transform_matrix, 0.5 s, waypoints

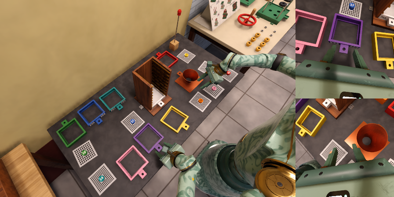R 507 -115 102, 31 46 -83, 83 -56 0, 47. L 414 328 58, 64 0 -77, 0 -100 0, 54. Base. Camera 351 476 895, 34 -32 -88, -70 -72 -1
right matrix: 0.466 0.828 0.312 0.507 0.690 -0.561 0.458 -0.115 0.554 0.002 -0.833 0.102; gripper: 0.047
left matrix: 0.766 0.004 0.643 0.414 0.005 -1.000 0.000 0.328 0.643 0.003 -0.766 0.058; gripper: 0.054
base: 0.000 0.000 0.000

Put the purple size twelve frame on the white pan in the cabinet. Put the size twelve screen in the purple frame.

right matrix: 0.012 1.000 0.001 0.565 0.827 -0.010 0.562 -0.290 0.562 -0.006 -0.827 0.078
left matrix: 0.766 0.005 0.643 0.414 0.005 -1.000 0.001 0.328 0.643 0.003 -0.766 0.058
